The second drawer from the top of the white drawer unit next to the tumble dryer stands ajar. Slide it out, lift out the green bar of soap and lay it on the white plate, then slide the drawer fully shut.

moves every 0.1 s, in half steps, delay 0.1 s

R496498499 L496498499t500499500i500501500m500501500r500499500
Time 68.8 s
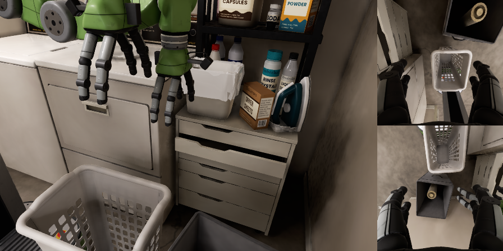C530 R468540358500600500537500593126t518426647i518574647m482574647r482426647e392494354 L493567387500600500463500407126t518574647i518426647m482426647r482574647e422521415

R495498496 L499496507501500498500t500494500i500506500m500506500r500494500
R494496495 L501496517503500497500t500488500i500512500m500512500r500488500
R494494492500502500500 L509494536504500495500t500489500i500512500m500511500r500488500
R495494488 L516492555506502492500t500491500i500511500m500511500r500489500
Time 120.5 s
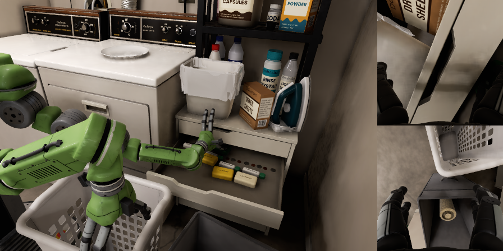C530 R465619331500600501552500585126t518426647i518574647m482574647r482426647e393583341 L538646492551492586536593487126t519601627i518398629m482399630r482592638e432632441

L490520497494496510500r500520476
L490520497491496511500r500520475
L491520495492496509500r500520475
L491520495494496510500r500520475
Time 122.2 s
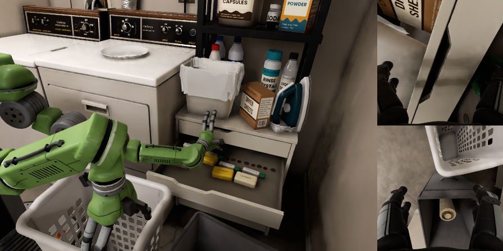C530 R465619331500600500552500585126t518426647i518574647m482574647r482426647e393583341 L538647491549500587529594484126t519593634i518407634m482408635r482588638e431633440

L498486499503502503500t500488506i500519509m500520509r500480508
L500486497504502501500t500500501i500499500m500499499r500503498
L498492499504502501500t500503499m500493496
L500496500507504501500t500506497
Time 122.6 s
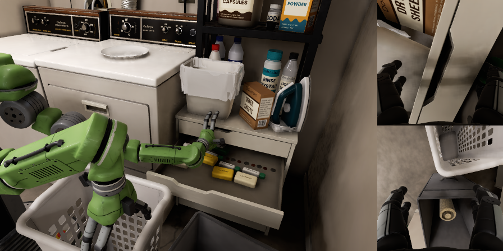C530 R465619331500600500552500585126t518426647i518574647m482574647r482426647e393583341 L539645491550499587527595486126t519587638i518415639m482417639r482582640e431634440

L503498503512508502500
L506498505516510503500i500499499
L508498506517512501500
L508498506516512500500
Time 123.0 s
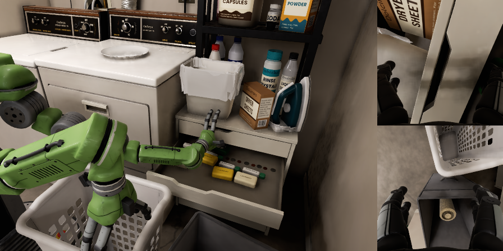C530 R465619331500600500553500585126t518426647i518574647m482574647r482426647e393583341 L541645492555492583525597493126t519591635i518409636m482409635r482591636e430635441

L506500508514510499500
L505498510511510499500
L504498508508510499500
L502500507507508498500
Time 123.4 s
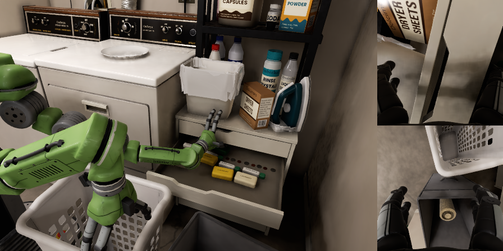C530 R465619331500600500553500585126t518426647i518574647m482574647r482426647e393583341 L543645494561485578524597500126t519591635i518409635m482409635r482591636e430637444

L500496506507506498500
L499498504504504498500t500503498i500497498m500497498r500503498
L495500503t500508494i500491495m500491495r500509495
L493496502498500496500t500507494
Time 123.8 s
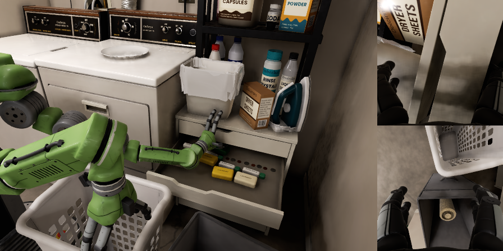C530 R465619331500600500553500585126t518426647i518574647m482574647r482426647e393583341 L544646495563481575526597503126t519593634i518408634m482408634r482593635e429637445

L490500505494500495500
L490504505492498494500r500506495
L489508507491498492500r500506495
L491508508492498494500r500509493
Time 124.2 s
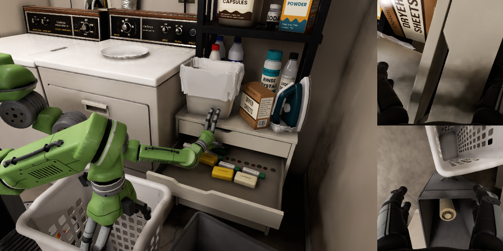C530 R465619331500600500553500585126t518426647i518574647m482574647r482426647e393583341 L543646496562481576530596499126t519599629i518400630m482400630r482594635e429637446

L491508508494498495500r500510492
L490508505495498496500r500512490
L492508501r500513489
L491508498497498500500r500515488
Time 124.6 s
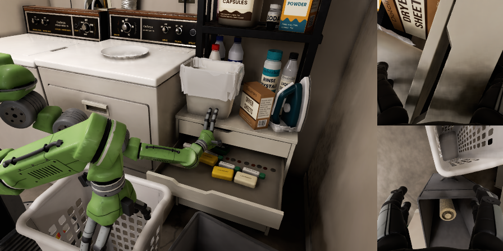C530 R465619331500600501553500585126t518426647i518574647m482574647r482426647e393583341 L542646497561482578534594496126t519599629i518400630m482400630r482593635e431634446

L492506494r500516487
L491506489497496503500r500517485
L490508487496496505500r500518484
L489508485496494505500r500519483
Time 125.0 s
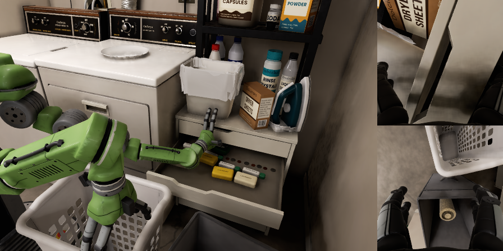C530 R465619331500600500552500585126t518426647i518574647m482574647r482426647e393583341 L542646496559483579534594496126t519599629i518400630m482400630r482594635e431634445

L489510485496494505500r500519482
L490510484496496505500r500519480
L490512484495496506500r500519479
L490514484495496506500r500520478
